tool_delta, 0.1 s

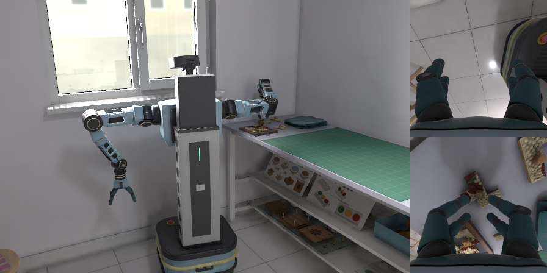R 387 563 2419, -1 100 -1, 100 1 -1, 31, tips 19 -24 131, 19 24 131, -19 23 131, -19 -23 131. L -490 907 1875, 0 100 0, 97 0 26, 112, tips 19 66 131, 19 -66 131, -19 -66 131, -19 66 131. Base. Camera 1365, -1 28 96, 100 2 0

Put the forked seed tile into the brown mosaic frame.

R500501505499500499501t500500500i500500500m500500500r500500500 L500500500500500500500 B500500500
